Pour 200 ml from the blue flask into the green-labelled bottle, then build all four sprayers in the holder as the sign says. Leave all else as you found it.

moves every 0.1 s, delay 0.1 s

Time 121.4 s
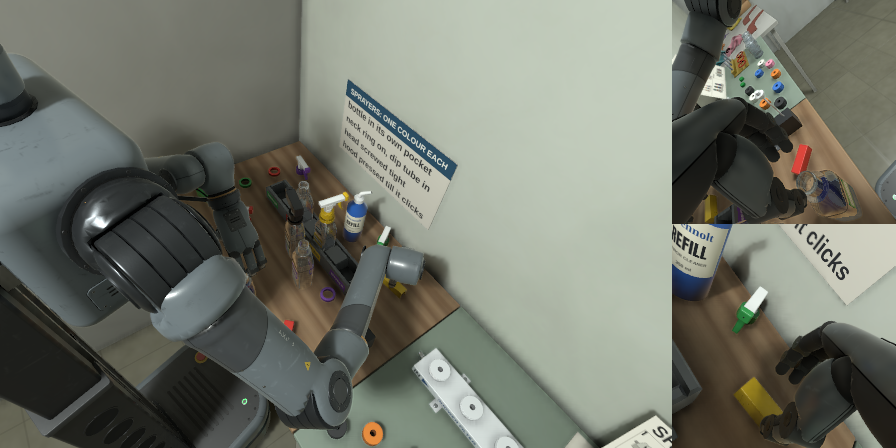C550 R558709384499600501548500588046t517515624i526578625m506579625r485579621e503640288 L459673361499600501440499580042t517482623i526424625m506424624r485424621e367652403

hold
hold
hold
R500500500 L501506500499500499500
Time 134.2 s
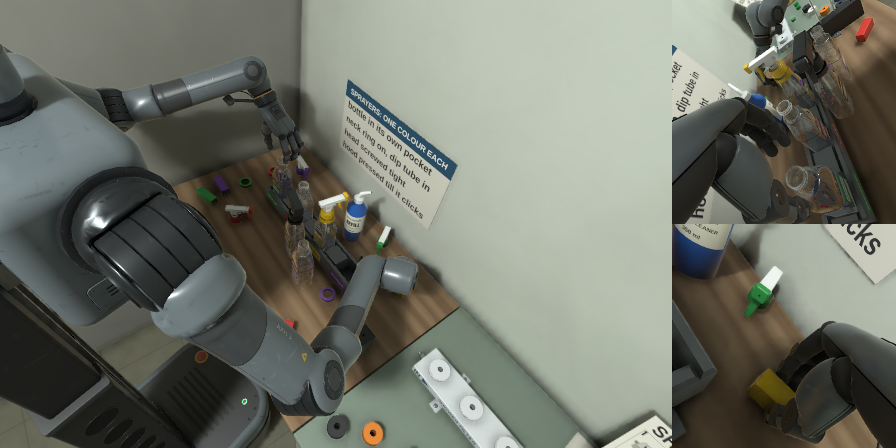C550 R558720385500600501548499588019t516526623i525563624m506560625r487557621e500643292 L470675459502600504424499565058t517491624i527416624m506416625r484416621e378633431

R500476500500498499500
R499463501500492499500
R497454502500486500500
R494450504500482501500
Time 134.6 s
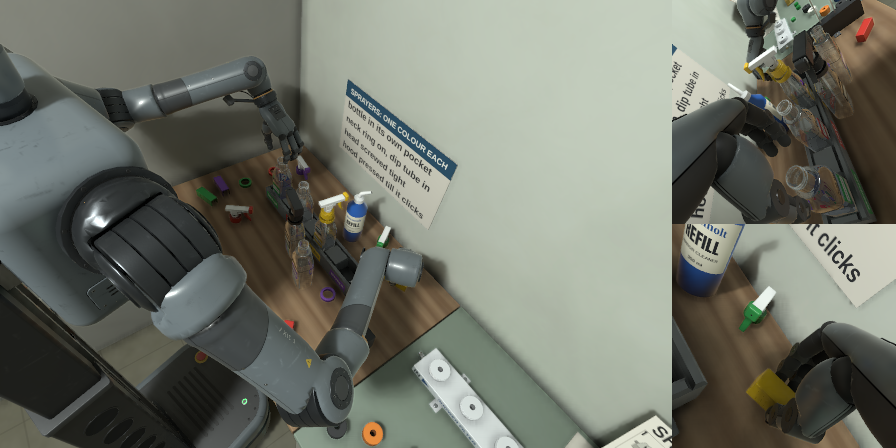C550 R558709385501600501541499591019t516526623i525563624m506560625r487557621e503640288 L470675459502600503424499565058t517491624i527416624m506416625r484416621e378633431

R490449506500481501500
R485451509500481500500
R480453512500481500500
R475457515500482501500
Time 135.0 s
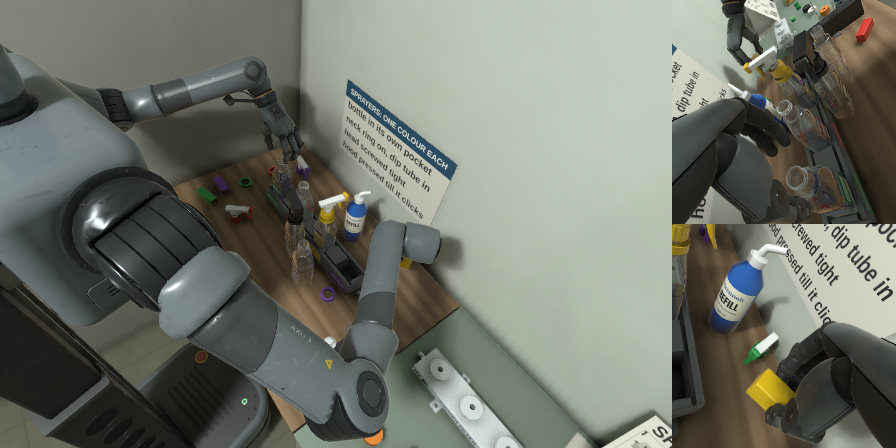C550 R552688388501600501514499599019t516526623i525563624m506560625r487557621e512628283 L470675459502600503424499565058t517491624i527416624m506416625r484416621e378633431

R471460516499482501500
R467464519500481500500
R463469521500481500500
R461474521500482501500
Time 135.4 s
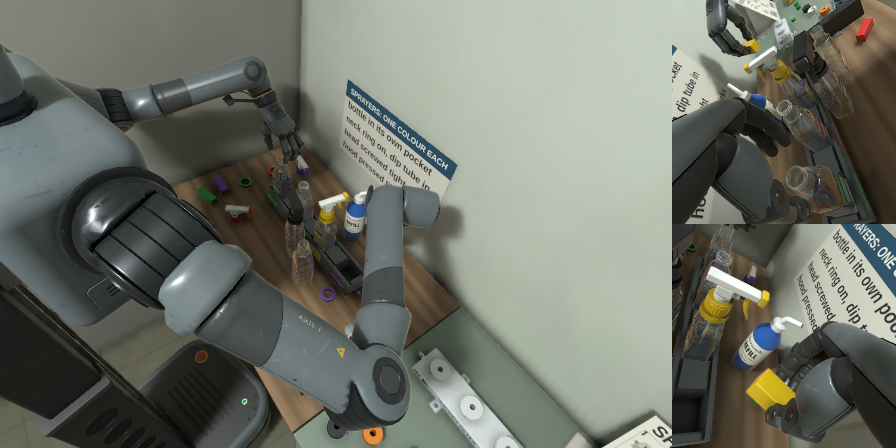C550 R539672395501600501487499599019t516526623i525563624m506560625r487557621e518622284 L470675459502600504424499565058t517491624i527416624m506416625r484416621e378633431

R460475522500482501500
R459477523500482500500
R458480523500482500500
R458484523500482501500
